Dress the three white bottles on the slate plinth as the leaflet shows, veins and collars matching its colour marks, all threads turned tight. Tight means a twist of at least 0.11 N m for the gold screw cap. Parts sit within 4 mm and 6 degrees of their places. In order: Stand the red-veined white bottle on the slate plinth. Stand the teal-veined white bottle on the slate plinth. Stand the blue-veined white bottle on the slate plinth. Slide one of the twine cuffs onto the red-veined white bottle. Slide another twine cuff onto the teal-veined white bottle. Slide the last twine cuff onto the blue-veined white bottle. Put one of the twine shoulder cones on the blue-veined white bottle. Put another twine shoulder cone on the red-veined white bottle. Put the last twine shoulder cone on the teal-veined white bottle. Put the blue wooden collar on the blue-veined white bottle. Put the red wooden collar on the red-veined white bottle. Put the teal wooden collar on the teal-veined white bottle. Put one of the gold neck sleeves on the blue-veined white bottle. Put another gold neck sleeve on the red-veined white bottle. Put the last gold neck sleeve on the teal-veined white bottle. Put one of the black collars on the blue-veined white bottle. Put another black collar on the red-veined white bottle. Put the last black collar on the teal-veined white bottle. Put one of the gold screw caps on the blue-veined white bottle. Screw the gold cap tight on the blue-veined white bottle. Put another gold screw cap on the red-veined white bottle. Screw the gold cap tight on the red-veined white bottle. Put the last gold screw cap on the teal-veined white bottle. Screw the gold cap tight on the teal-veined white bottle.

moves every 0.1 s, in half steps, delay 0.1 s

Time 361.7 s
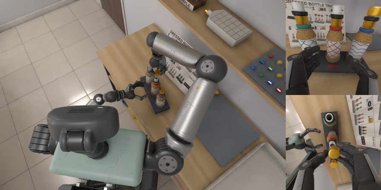C564 R516715392502600501594498535027t500479645i523516646m500524647r477516646e557622332 L500760385590526534535500406071t500545645i523456647m500456647r477457646e382748307

R495542488m500492498 L559510517
R496532493t500505499m500491498 L553508517
R497526497i500499500r500499500 L542506514t500497500i500504500m500503500r500504500
R497526497t500506498 L526502509t500493500i500507500m500507500r500507500
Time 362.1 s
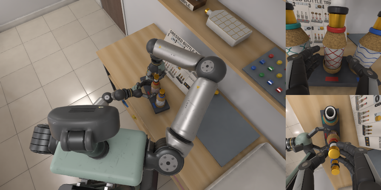C564 R516724391502600502594497535027t500478645i523517646m500523647r477517646e559626334 L512762390590526534535500406071t500545645i523456647m500456647r477457646e393749312

R499520496t500507498 L514500504t500490500i500510500m500510500r500510500
Rr500499500 Lt500488500i500511500m500511500r500511500
R499500499t500505499m500493498 Lt500495500i500502500m500502500r500502500
Rt500504499 Lt500489498i500503499m500503499r500503499
